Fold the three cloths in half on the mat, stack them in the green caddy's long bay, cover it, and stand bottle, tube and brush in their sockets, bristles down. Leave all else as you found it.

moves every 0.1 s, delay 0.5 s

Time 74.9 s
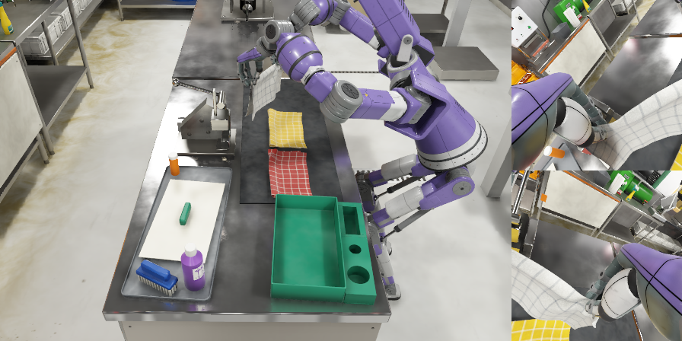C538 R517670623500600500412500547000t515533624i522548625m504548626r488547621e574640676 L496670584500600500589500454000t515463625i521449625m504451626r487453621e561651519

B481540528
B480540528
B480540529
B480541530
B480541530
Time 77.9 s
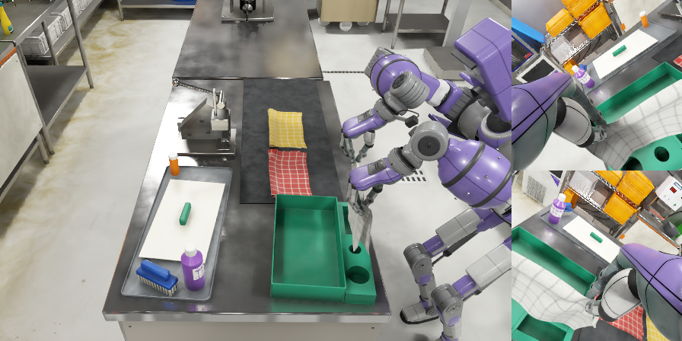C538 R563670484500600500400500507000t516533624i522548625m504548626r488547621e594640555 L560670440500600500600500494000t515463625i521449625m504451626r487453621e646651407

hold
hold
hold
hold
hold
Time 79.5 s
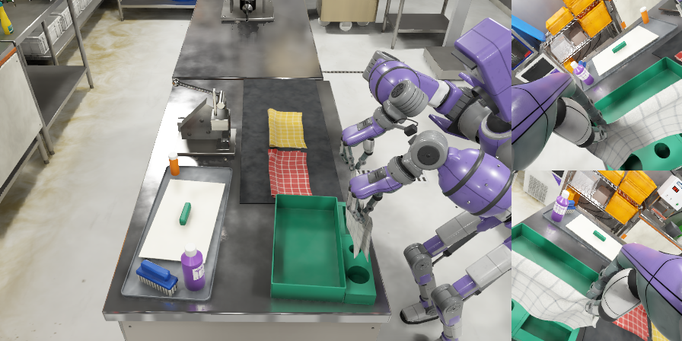C538 R563678481500600500400500506000t516533624i522548625m504548626r488547621e592644555 L561678437500600500600500495000t515463625i521449625m504451626r487453621e648656404

hold
hold
hold
hold
hold
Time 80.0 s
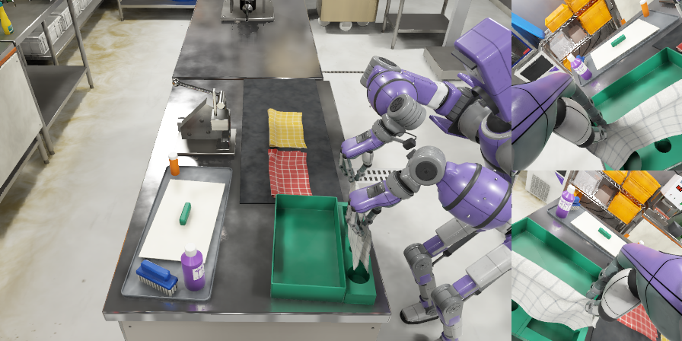C538 R564683480500600500400500505000t516533624i522548625m504548626r488547621e592646554 L561682436500600500600500495000t515463625i521449625m504451626r487453621e649658403

R496514499 L496514498
R491527497 L490527496
R483531497501500502500 L482531497500500502500e495510501
R476525499501501505500 L475525499500500505500
R472520502500500506500 L472521501500500506500
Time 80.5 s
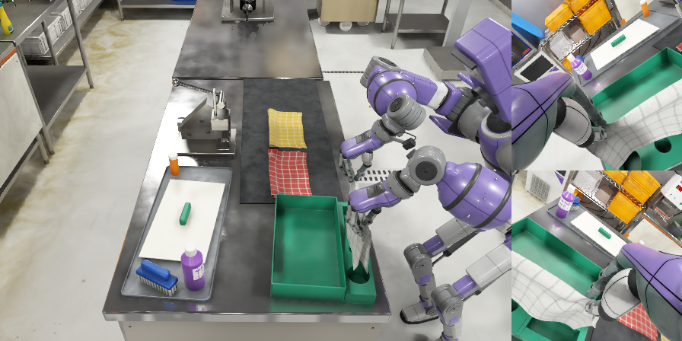C538 R563683480500600500400500505000t516533624i522548625m504548626r488547621e592646554 L561682436500600500600500495000t515463625i521449625m504451626r487453621e649658403

R470519502500500506500 L471519502501500506500
R470519502500500507500 L471519502501500507500
R474519501500500507500 L473519502500500507500
R475520502500500507500 L474520502500500508500
R476520502500500508500 L476520502500500508500
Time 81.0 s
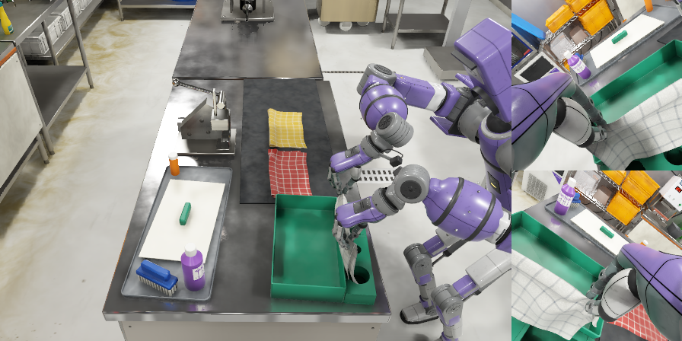C538 R554695479495600500400495506000t516534624i522548625m504548626r488547621e589653553 L551695435495600500600505494000t515463625i521449625m504451626r487453621e645664404

R477521502501500508500 L477522501501500508500
R479522502501500507500 L478523501501500508500
R480524501500500507500 L480524501500500507500e492513507
R481525501500500507500 L481524502500500506500e492512508
R483524502500500505500 L483523502500500505500e493512508
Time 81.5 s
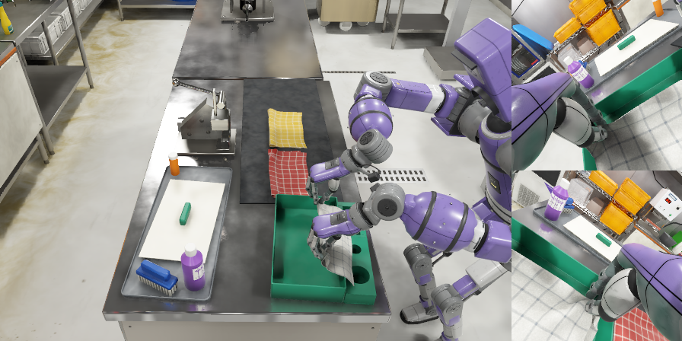C538 R539705480483599501402483506000t516534624i522548625m504548626r488547621e588659553 L537705436483599501598517494000t515463625i521449625m504451626r487453621e639671408

R487523501500500503500 L487524501500500504500
R489523501 L489523500
R491520500 L491521500
R495513501 L495513500
hold
